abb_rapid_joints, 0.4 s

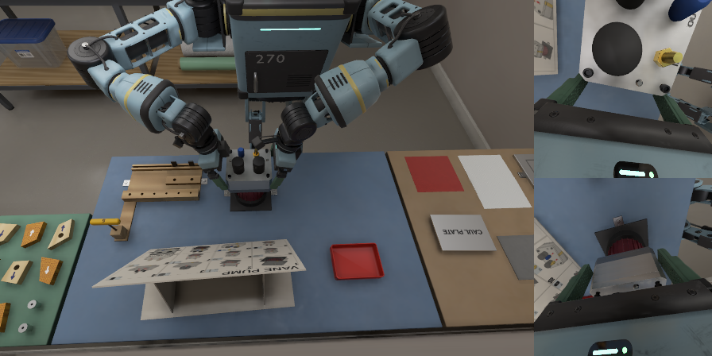R joints 107 55 -96 115 94 -71 -30, 435 -205 969, 1 26 -97, -100 3 0, 107. L joints 130 4 -124 94 -62 45 163, 439 -59 970, -1 -25 -97, -100 2 0, 107. Torso joints 472. Base. Camera 880 -116 1643, -52 5 -85, 6 100 2
T_ROB_R: MoveAbsJ [106.9,55.0,-96.5,114.8,93.8,-70.5,-29.7], vmax, fine, tool0;
T_ROB_R: g_MoveTo 106.9;
T_ROB_L: MoveAbsJ [129.6,3.8,-123.6,94.4,-62.0,44.7,163.2], vmax, fine, tool0;
T_ROB_L: g_MoveTo 106.7;
Set_torso [472.2];
Set_base [0.0,0.0,0.0];

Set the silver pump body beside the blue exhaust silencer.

T_ROB_R: MoveAbsJ [107.0,54.4,-95.1,115.3,95.8,-69.3,-29.6], vmax, fine, tool0;
T_ROB_R: g_MoveTo 102.6;
T_ROB_L: MoveAbsJ [129.7,3.9,-121.9,94.5,-61.5,43.1,163.4], vmax, fine, tool0;
T_ROB_L: g_MoveTo 102.5;
Set_base [0.0,-0.2,0.0];
